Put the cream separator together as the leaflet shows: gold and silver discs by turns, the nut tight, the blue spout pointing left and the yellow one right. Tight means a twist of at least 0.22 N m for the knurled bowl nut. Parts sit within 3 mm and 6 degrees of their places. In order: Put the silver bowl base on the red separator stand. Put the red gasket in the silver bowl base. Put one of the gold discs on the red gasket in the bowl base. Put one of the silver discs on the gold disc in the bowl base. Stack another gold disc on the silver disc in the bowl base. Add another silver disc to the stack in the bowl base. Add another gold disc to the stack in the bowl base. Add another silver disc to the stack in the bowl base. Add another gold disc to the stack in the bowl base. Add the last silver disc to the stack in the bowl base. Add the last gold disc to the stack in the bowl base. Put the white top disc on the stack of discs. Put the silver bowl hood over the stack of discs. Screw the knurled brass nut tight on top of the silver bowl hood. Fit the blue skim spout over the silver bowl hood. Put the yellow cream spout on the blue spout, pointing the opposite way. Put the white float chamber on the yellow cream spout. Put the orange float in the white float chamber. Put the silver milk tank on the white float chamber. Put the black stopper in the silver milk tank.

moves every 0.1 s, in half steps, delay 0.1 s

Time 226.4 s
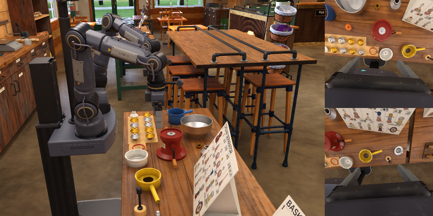C521 R494617521500600500511500401110e422538545 L486621621500600500511500401110e432539673

R497510493 L499508512500504500500
R498524481 L498522525500508500500
R498548461 L499544549500514500500
R497568446 L498564572500522500500
R498592428 L498584591500528500500
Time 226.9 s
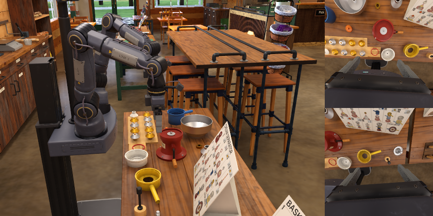C521 R494622518500600500511500401110e425539545 L486625626500600500506500400110e432539675

R498602419499500498460 L498592600500532500462
R498608415499500498460 L499596602500534500500
R496606416497500499460 L499594602499534498500
R497610413 L498598605499536498500
R496606416499500498460 L497594603500534500500
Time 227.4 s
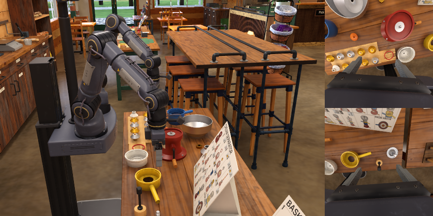C521 R494648497499600501511501401094e444547540 L486648650500600500478500402092e436541685

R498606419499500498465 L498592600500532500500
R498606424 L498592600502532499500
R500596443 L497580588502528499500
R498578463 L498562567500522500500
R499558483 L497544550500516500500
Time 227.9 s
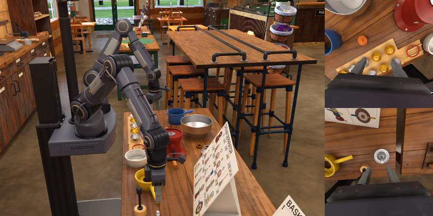C521 R494675478499600500511500401045e459565526 L486672675500600500451500413072e446549694

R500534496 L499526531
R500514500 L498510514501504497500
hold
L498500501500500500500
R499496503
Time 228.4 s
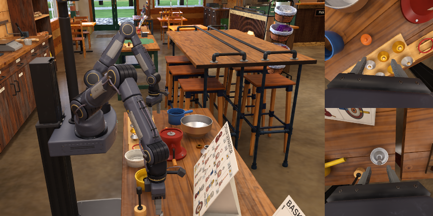C521 R494685475500600500511500401045e462572522 L486679682500600500444500417072e449552698

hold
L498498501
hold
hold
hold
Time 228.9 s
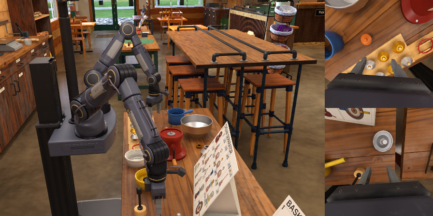C521 R494684475500600500511500401045e462571522 L486679682500600500445500417072e449553698

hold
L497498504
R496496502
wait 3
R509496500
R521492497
